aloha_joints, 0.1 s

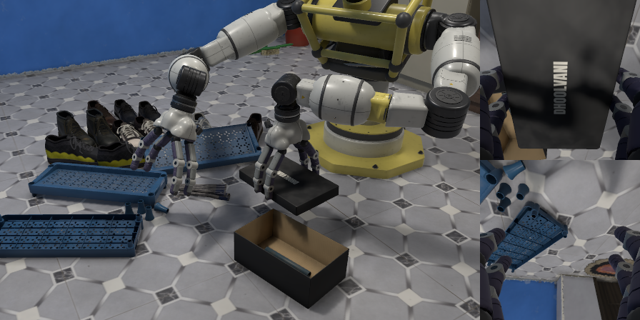R joints 93 27 -62 82 45 -86 -37, 1060 -269 233, 45 -6 -89, 14 99 0, 200, tips 29 -113 235, 29 113 234, -29 112 235, -29 -113 235. L joints 102 18 -83 95 79 -96 59, 746 39 186, -5 3 -100, -96 29 6, 191, tips 29 109 236, 29 -108 236, -29 -108 236, -29 108 236. Torso joints 18. Camera 1993 782 1022, -70 -54 -47, -61 79 0
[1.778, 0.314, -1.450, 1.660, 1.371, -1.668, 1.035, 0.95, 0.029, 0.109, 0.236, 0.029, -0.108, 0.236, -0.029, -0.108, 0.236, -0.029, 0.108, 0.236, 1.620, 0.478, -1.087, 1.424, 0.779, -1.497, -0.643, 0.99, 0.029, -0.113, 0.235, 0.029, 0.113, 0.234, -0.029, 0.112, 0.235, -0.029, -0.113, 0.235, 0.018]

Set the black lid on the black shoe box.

[1.795, 0.329, -1.448, 1.565, 1.370, -1.665, 0.971, 0.88, 0.029, 0.099, 0.239, 0.029, -0.092, 0.240, -0.029, -0.092, 0.240, -0.029, 0.091, 0.240, 1.621, 0.478, -1.087, 1.425, 0.778, -1.497, -0.643, 0.99, 0.029, -0.113, 0.235, 0.029, 0.113, 0.235, -0.029, 0.112, 0.235, -0.029, -0.113, 0.235, 0.018]
